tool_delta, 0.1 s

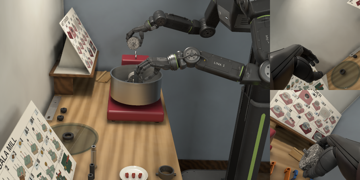R 21 542 1903, -23 97 0, -94 -23 24, 65, tips 12 1 105, 18 79 105, 4 79 105, -10 79 102, -23 75 91. L 55 491 1252, -57 82 -2, 82 57 2, 22, tips 12 -22 104, 18 -57 106, 3 -57 106, -11 -58 102, -23 -59 92. Base. Camera 795, 2 40 91, 100 -5 0

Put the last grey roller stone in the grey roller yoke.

R561494456486504500485t501537495i499480499m500488499r500494500l500500500 L500500500i500500500m500500500l499500500
